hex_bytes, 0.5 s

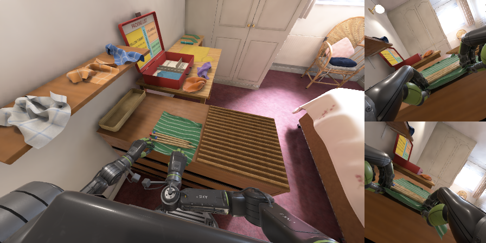R -38 599 271, -4 80 60, 24 -57 78, 0, tips 16 45 121, 20 56 125, 4 55 123, -12 57 121, -27 54 109. L -165 598 315, 39 80 46, -25 58 -78, 1, tips 16 -42 122, 21 -55 124, 4 -59 124, -13 -65 121, -27 -56 109. Base. Head 12 50. Camera 1310, 0 77 64, 100 0 0

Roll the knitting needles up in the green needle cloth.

80F89C7C39E07F387AFFF8008008008008008008008008008007ED80080080080080E7707C662080278DFFE800800800800800800800800800800800800800800800800800800800800
